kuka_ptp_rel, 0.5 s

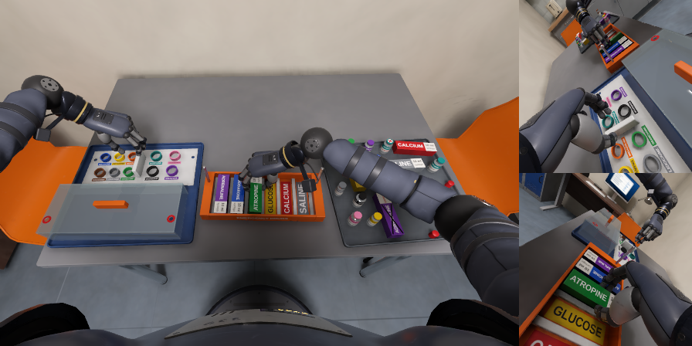R joints 42 30 -64 92 84 -53 -48, 453 6 774, -2 20 -98, 2 98 20, 29, tips 14 24 124, 24 68 126, 7 68 125, -10 43 56, -22 41 51. L joints 53 51 -53 60 105 -83 -90, 549 370 822, 0 0 -100, -3 100 0, 34, tips 15 -23 124, 24 -71 125, 7 -71 125, -10 -40 66, -21 -39 59. Torso joints 678. Base. Head -1 58. Camera 119 0 1375, 53 -1 -85, -1 -100 0

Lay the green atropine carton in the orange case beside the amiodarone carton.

R: PTP_REL {A1 -0.39, A2 0.06, A3 0.03, A4 -0.46, A5 0.21, A6 0.22, A7 -0.81}
R: GRIP(14.1)
R: SET_thumb({thumb_x -0.3, thumb_y -3.8, thumb_z 0.8})
R: SET_index({index_x 0.0, index_y 1.5, index_z 0.7})
R: SET_middle({middle_x 0.4, middle_y 2.1, middle_z 0.4})
